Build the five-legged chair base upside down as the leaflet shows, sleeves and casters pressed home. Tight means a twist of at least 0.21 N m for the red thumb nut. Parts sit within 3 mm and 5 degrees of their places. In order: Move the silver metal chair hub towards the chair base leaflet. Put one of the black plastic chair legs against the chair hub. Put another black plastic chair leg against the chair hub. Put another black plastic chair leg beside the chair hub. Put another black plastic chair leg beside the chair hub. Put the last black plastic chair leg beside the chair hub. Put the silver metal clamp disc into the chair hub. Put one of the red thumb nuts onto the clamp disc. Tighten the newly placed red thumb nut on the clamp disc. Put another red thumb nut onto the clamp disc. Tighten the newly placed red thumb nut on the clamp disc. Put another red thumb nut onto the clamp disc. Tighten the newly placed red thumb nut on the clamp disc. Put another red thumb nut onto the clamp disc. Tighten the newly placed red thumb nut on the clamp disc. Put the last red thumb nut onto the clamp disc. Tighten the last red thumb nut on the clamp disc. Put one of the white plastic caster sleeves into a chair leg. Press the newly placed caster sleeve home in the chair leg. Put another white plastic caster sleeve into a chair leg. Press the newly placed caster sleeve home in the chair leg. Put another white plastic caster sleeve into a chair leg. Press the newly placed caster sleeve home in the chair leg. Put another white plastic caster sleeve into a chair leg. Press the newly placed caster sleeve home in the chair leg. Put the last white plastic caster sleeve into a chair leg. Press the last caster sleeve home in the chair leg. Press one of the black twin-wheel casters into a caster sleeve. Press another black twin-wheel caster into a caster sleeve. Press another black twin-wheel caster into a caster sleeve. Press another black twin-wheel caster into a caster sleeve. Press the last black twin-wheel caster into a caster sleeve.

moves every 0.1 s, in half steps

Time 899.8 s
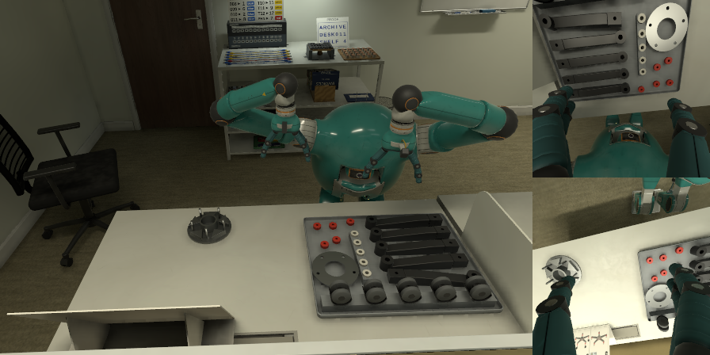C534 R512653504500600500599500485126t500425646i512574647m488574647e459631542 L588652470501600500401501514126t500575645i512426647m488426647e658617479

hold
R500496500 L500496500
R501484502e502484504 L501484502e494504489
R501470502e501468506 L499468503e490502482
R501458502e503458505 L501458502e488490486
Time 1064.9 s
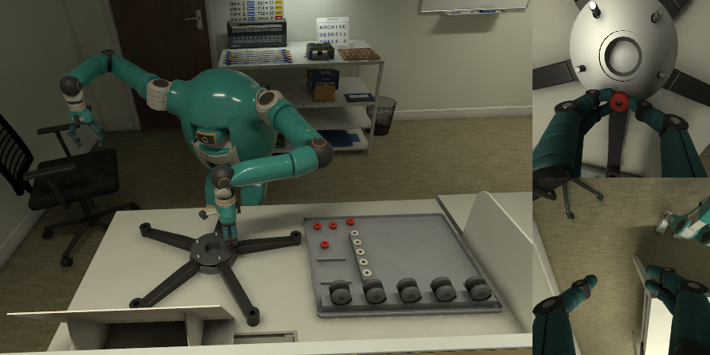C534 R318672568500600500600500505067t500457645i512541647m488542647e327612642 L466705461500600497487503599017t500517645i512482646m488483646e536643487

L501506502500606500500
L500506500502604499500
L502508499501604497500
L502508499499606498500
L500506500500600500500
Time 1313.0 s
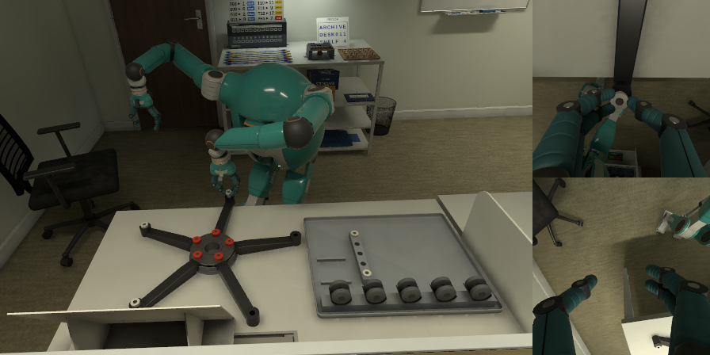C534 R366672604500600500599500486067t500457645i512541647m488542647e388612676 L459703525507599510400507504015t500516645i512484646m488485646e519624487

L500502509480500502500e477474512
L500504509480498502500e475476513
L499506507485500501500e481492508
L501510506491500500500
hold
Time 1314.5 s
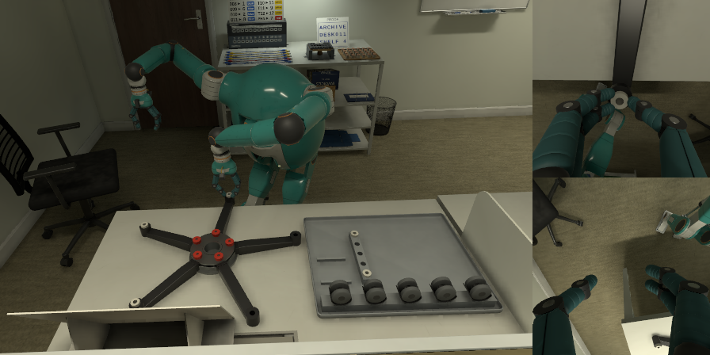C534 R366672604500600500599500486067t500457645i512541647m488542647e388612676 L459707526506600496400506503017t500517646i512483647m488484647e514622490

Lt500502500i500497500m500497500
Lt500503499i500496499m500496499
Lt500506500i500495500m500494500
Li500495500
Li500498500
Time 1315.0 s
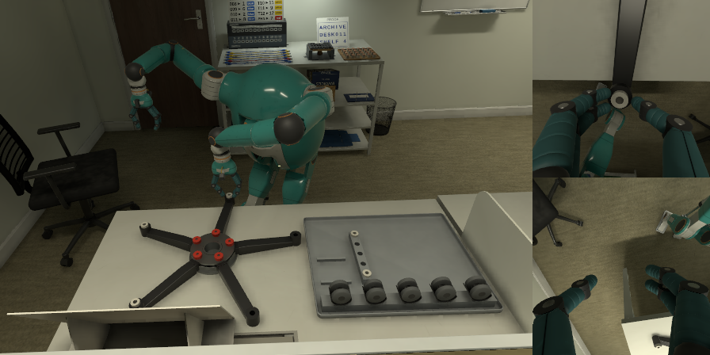C534 R366672604500600500599500486067t500457645i512541647m488542647e388612676 L459707526506600496400506503029t500523646i512477647m488478646e514622490

Lm500499500
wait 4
L500496500
L500488500
L500478500
L513478500
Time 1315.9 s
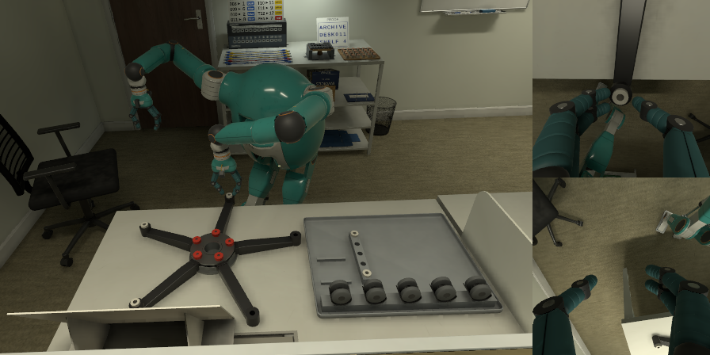C534 R366672604500600500599500486067t500457645i512541647m488542647e388612676 L459704526506600496400506503030t500524646i512477646m488477646e514621490

L538488498
L541502496
L521512497
L504518500
L501524502e490506503
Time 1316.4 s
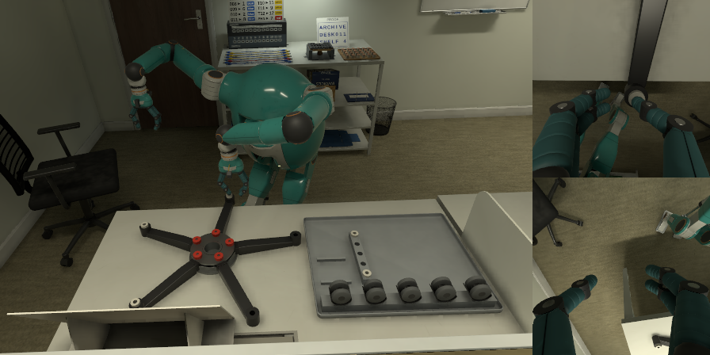C534 R366672604500600500599500486067t500457645i512541647m488542647e388612676 L465705526505600496400505503028t500522645i512477646m488477646e519620488

L504524503t500501500e492506502
Lt500503501e494510501
L507512501t500504502
L507494501t500505503
L504474500t500505503
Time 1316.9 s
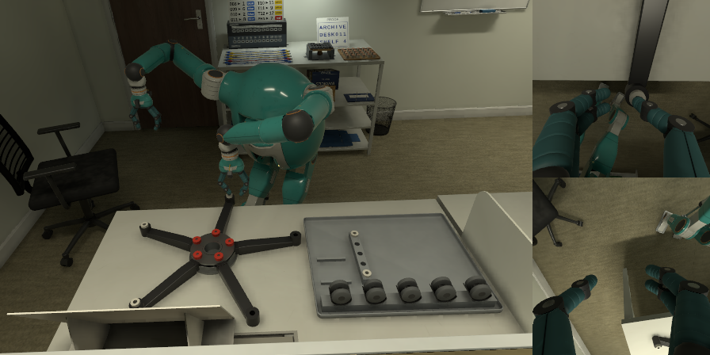C534 R366672604500600500599500486067t500457645i512541647m488542647e388612675 L466704526505600496400505503031t500525646i512477646m488477646e520619488

L498456501t500502501
L498460501t500499499
L500480500t500498499
hold
hold
hold
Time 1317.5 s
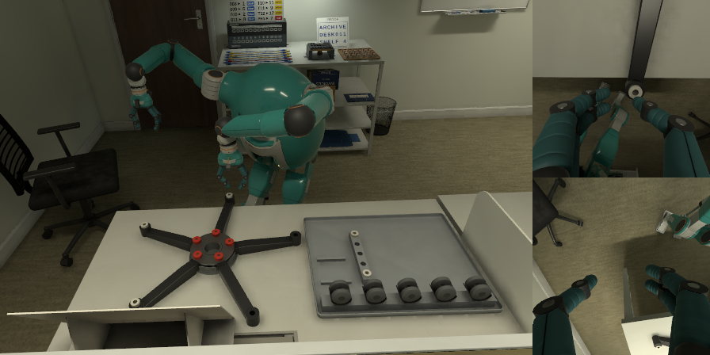C534 R366672604500600500599500486067t500457645i512541647m488542647e388612676 L465697526506600496400506503030t500524645i512477646m488477646e521615488

L521500484t500501500i500498500m500498500
L543500465
L564500449
L575500441501498502500
L580500438e608494494
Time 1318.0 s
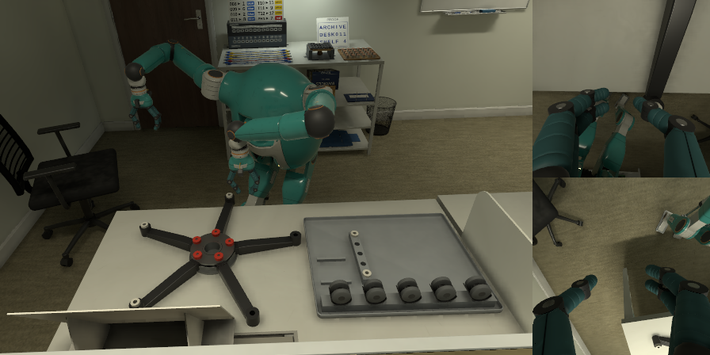C534 R366672604500600500599500486067t500457645i512541647m488542647e388612676 L476697517505600496400506503033t500525646i512475647m488476646e538615485

L582498437e608492503
L582498437501500502500e609494511
L583500439501498502500
L585500442
L588500445
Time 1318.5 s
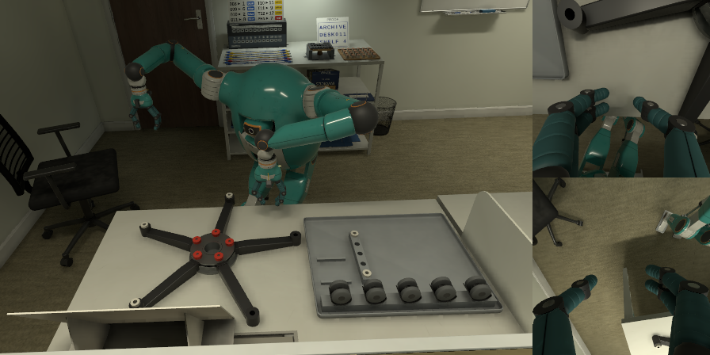C534 R366672604500600500599500486067t500457645i512541647m488542647e388612676 L501697499504600498400504501033t500525646i512475647m488475646e568614489

L590498449500498500500
L591500453501498502500
L593500454
L594498456
L595498462501498502500
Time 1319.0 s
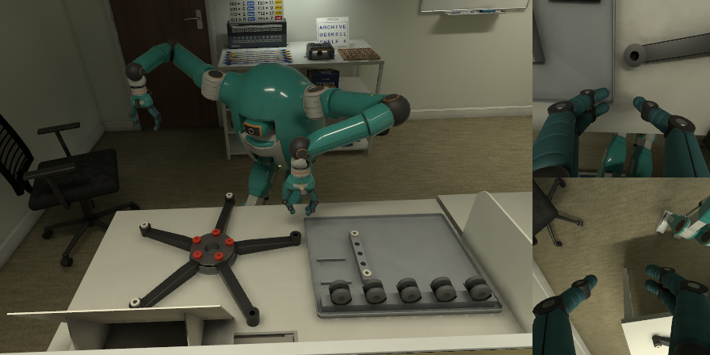C534 R366672604500600500599500486067t500457645i512541647m488542647e388612676 L526697486502600498400502500033t500525646i512475647m488475646e594615502

L595500465
L598500467
L596498468500500500500
L599498469501498502500
L597500470e534502550
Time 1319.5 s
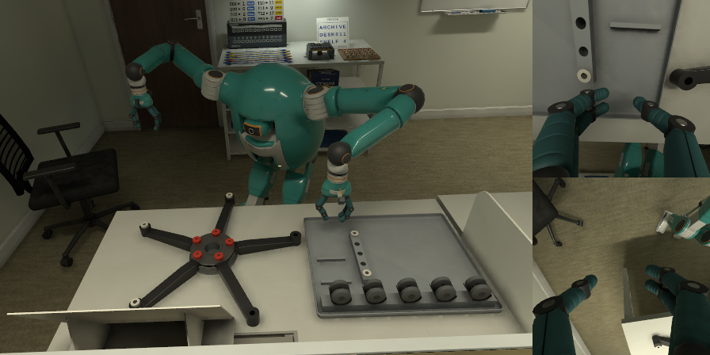C534 R366672604500600500599500486067t500457645i512541647m488542647e388612676 L553696477500600500400500499033t500525646i512475647m488475646e610614519

L585506472e525506537
L565510478500500500500
L539516488
L516518496
L504512498
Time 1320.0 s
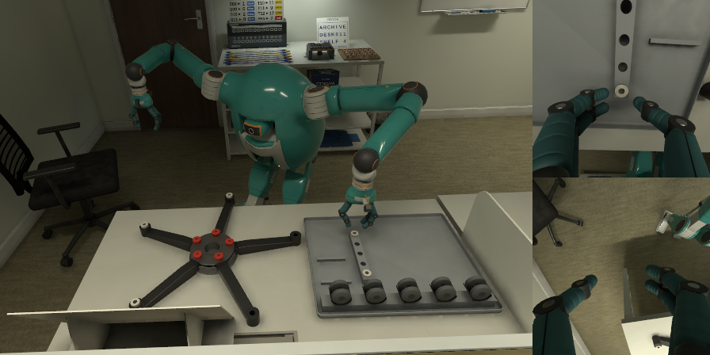C534 R366672604500600500599500486067t500457645i512541647m488542647e388612676 L568700472500600500400500498033t500525646i512475647m488475646e613614525

hold
hold
L498500501
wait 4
L499500498
hold
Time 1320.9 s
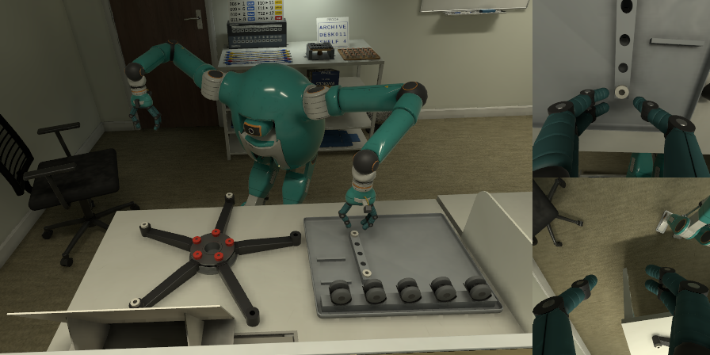C534 R366672604500600500599500486067t500457645i512541647m488542647e388612676 L568700472500600500400500498033t500525646i512475647m488475646e613614525

hold
hold
L498516501
L496534502
L498538501
L500532500500498500500
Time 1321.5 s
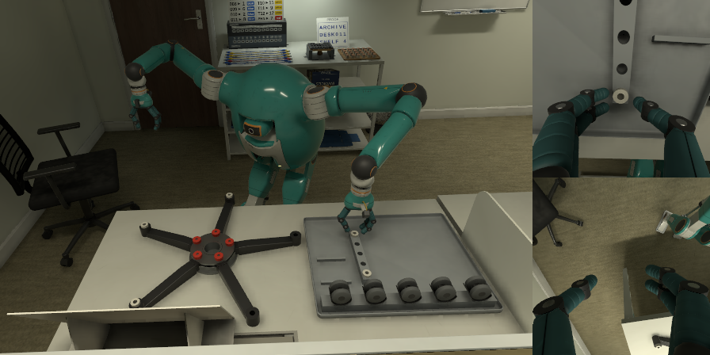C534 R366672604500600500599500486067t500457645i512541647m488542647e388612676 L568706472500600500400500498033t500525646i512475647m488475646e612615523

L498524501
L500516500
hold
L500502500
hold
hold
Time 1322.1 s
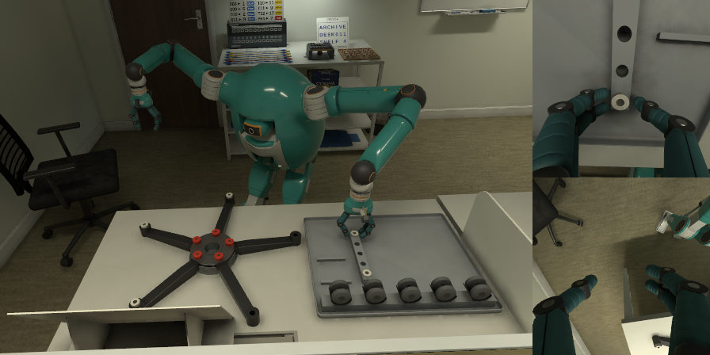C534 R366672604500600500599500486067t500457645i512541647m488542647e388612676 L568710472500600500400500498033t500525646i512475647m488475646e611615521

hold
Lt500495500i500505500m500504500
hold
Lt500495500i500505500m500504500
Lt500495500i500505500m500504500
Lt500495500i500505500m500504500
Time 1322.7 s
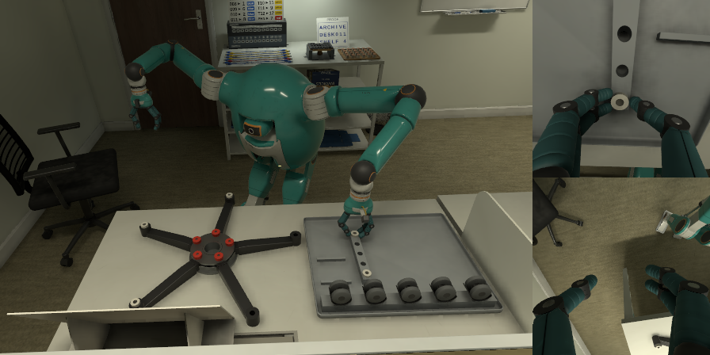C534 R366672604500600500599500486067t500457645i512541647m488542647e388612676 L568710472500600500400500498021t500519646i512481647m488480646e611615521

Lt500495500i500502500m500504500
Lt500499500m500501500
Lt500494497i500505498m500504498
hold
Lt500493498i500506499m500505499
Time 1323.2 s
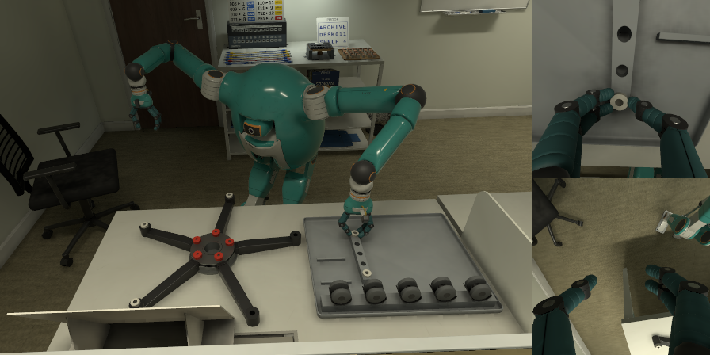C534 R366672604500600500599500486067t500457645i512541647m488542647e388612676 L567709472500600500400500498018t500517645i512482646m488482646e611615521

Lt500493498i500506499m500505499
Lm500506499
Lt500492497i500507498m500507498
L500492500
L500472500t500490496i500508497
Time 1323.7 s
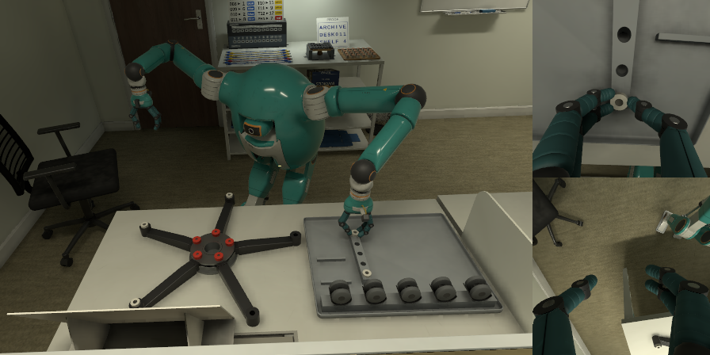C534 R366672604500600500599500486067t500457645i512541647m488542647e388612676 L567709472500600500400500498016t500516645i512483646m488482646e611615521

L500456500t500489496i500508497m500508497
L501450502
L484458500504500500500t500488495i500509497m500510497
L455472497509498500500t500487495
L429484495512498500500i500510497m500511497
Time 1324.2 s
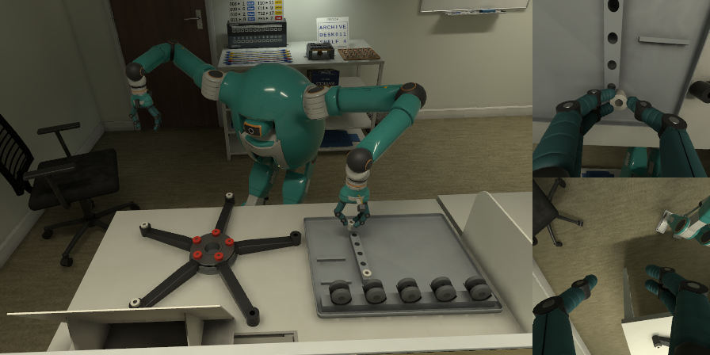C534 R366672604500600500599500486067t500457645i512541647m488542647e388612676 L561697472500600504400500497015t500515645i512484646m488482646e611614521

L411490496514498501500t500486494m500511496
L401494494516496500500
L401494494514496501500
L400494495514496501500e431500435
L402494496517496502500
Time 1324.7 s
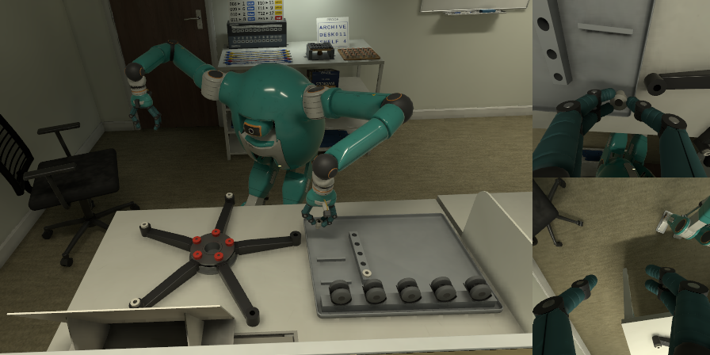C534 R366672604500600500599500486067t500457645i512541647m488542647e388612675 L534695471499598518400500494015t500515645i512484646m488483646e595615503

L409496495514498501500
L425504495512498500500
L448512496507498501500
L477518499
L494514501
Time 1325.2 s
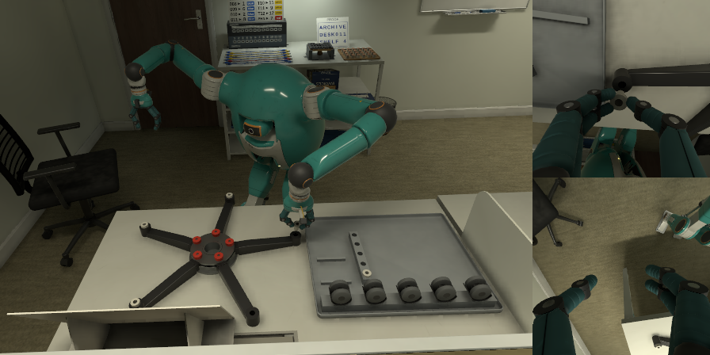C534 R366672604500600500599500486067t500457645i512541647m488542647e388612675 L520698470499597526400501492015t500515645i512484646m488483646e581617493

L500506500
hold
hold
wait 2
L496508497500502496500
L493514495499502489500
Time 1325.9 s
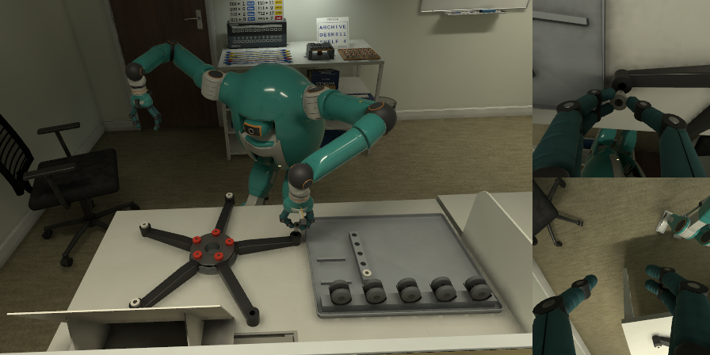C534 R366672604500600500599500486067t500457645i512541647m488542647e388612676 L519699470500597526400501493015t500515645i512484646m488483646e580617492

L493516495499502489500
L496514497501502493500
L500510500
L500506500
L499506498
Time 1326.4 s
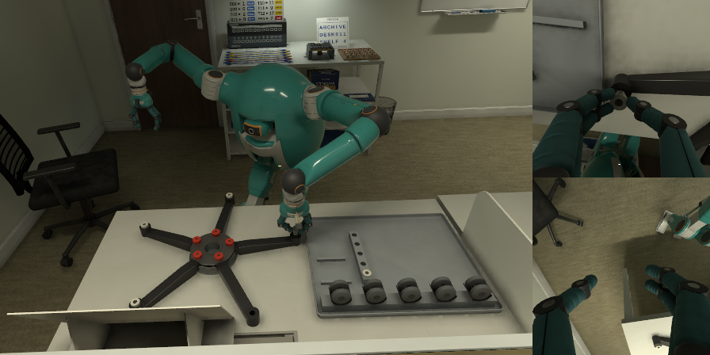C534 R366672604500600500599500486067t500457645i512541647m488542647e388612676 L518702469505597526400507494015t500515645i512484646m488483646e575619490

hold
L501502497
L501502497
L501502497
L499502498497500499500
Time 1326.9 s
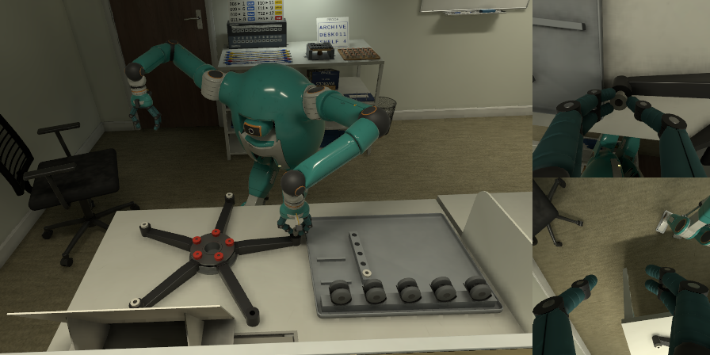C534 R366672604500600500599500486067t500457645i512541647m488542647e388612676 L519703469505597526400507494015t500515645i512484646m488483646e575619490

L498502501490500499500
L500502504483500498500
L499502507481500499500
L499502507479500500500e509482509
L499502507479500500500t500487495i500511496m500512496
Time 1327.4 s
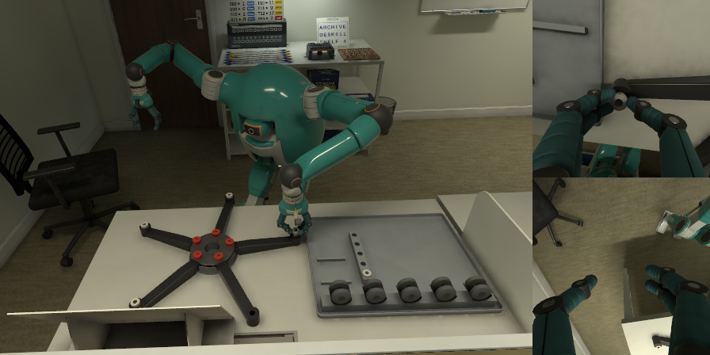C534 R366672604500600500599500486067t500457645i512541647m488542647e388612675 L518704470507599511401507493015t500515645i512484647m488483646e577617491

L500502509481500499500
L499506507486500499500
L498508505490500499500
hold
hold
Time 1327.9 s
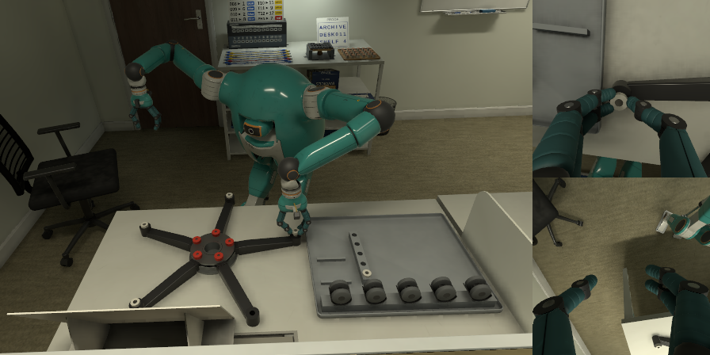C534 R366672604500600500599500486067t500457645i512541647m488542647e388612676 L518705471508600499401507492015t500516645i512484646m488483646e579616492

hold
L500510500
L500518500
L500514500
hold
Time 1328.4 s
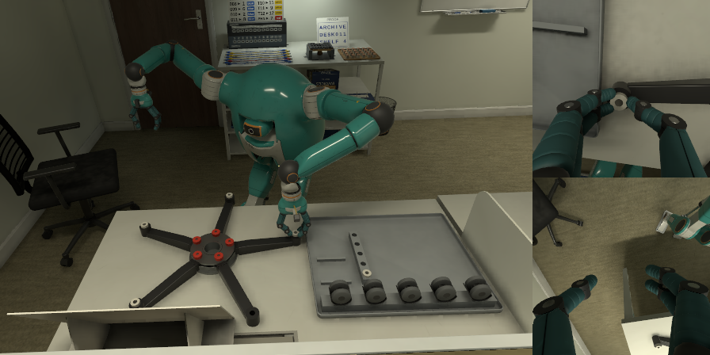C534 R366672604500600500599500486067t500457645i512541647m488542647e388612676 L518707471508600499401507492015t500515645i512484646m488483646e578617492

Lt500486494m500513495
Lt500485494i500512495m500514495
Lt500489495i500509496m500510496
Lt500496499i500503499m500504499
Lt500501500i500499500m500499500
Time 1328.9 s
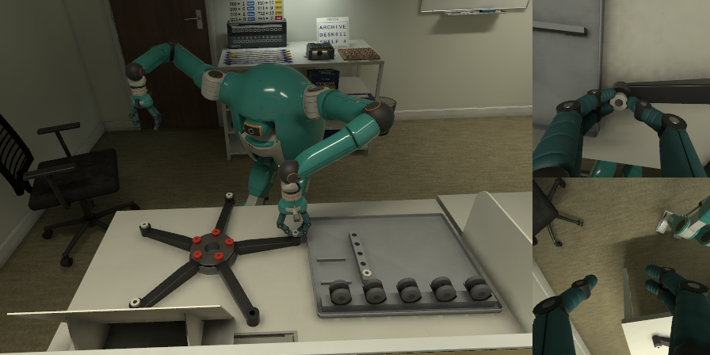C534 R366672604500600500599500486067t500457645i512541647m488542647e388612676 L518707471507600499401507492015t500516645i512484646m488482646e578617492

Lt500502500i500498500m500498500
Lt500504500i500497500m500497500
Lt500504500i500496500m500496500
Lt500507500i500495500m500494500
Lt500505500i500495500m500494500
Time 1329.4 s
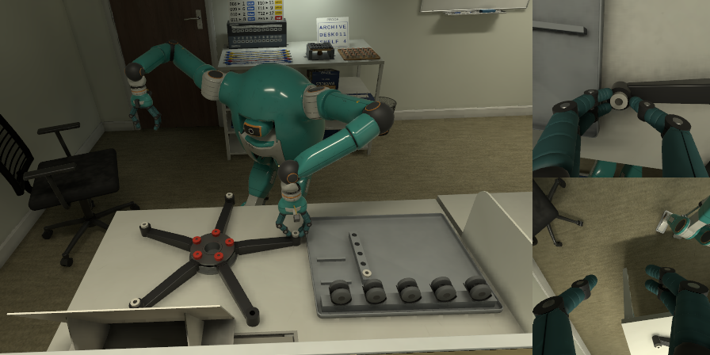C534 R366672604500600500599500486067t500457645i512541647m488542647e388612676 L518707471507600499401507492025t500521645i512479646m488478646e578617492

Li500497500m500497500
Li500499500m500501500
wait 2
L500498500
L500496500
L500494500
